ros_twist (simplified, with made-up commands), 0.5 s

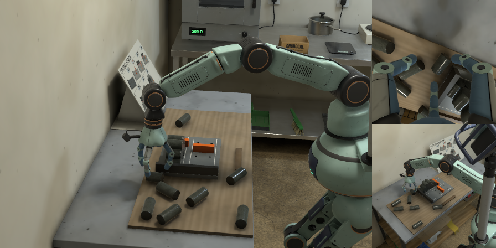R 627 224 80, 1 10 -100, -16 -98 -10, 79, tips 0 -47 146, 41 24 146, -42 24 146. Base. Camera 374 1714 993, 9 -89 -44, -99 -10 2

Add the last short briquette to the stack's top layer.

twist: {linear: {x: -0.005, y: -0.002, z: -0.067}, angular: {x: 0.00, y: 0.00, z: -0.01}}
gripper: {position: 0.053}
thumb: {thumb_x: 0.000, thumb_y: 0.027, thumb_z: 0.000}
index: {index_x: -0.025, index_y: -0.015, index_z: -0.001}
middle: {middle_x: 0.025, middle_y: -0.014, middle_z: -0.001}
cmd_vel: {linear: {x: 0.000, y: 0.000}, angular: {z: 0.000}}
